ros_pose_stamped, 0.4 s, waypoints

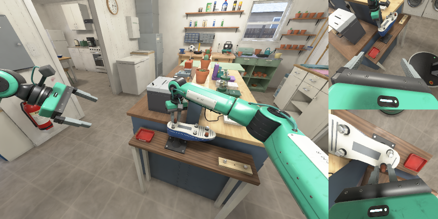R 681 6 192, 0 0 -100, -36 93 0, 25. L 470 324 373, 41 -64 -65, -91 -26 -32, 110. Base. Camera 143 12 619, 83 9 -55, 11 -99 0
right_pose: {position: {x: 0.6812, y: 0.0055, z: 0.1920}, orientation: {x: 0.182, y: -0.983, z: 0.001, w: 0.002}}
right_gripper: {position: 0.0253}
left_pose: {position: {x: 0.4697, y: 0.3241, z: 0.3730}, orientation: {x: 0.686, y: -0.595, z: 0.402, w: 0.118}}
left_gripper: {position: 0.1100}
base: {forward: 0.0000, left: 0.0000, turn_left: 0.000}

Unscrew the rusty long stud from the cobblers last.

right_pose: {position: {x: 0.6811, y: 0.0050, z: 0.1912}, orientation: {x: -0.243, y: -0.970, z: 0.001, w: 0.003}}
left_pose: {position: {x: 0.4697, y: 0.3239, z: 0.3731}, orientation: {x: 0.686, y: -0.595, z: 0.402, w: 0.119}}
base: {forward: 0.0000, left: 0.0003, turn_left: 0.000}
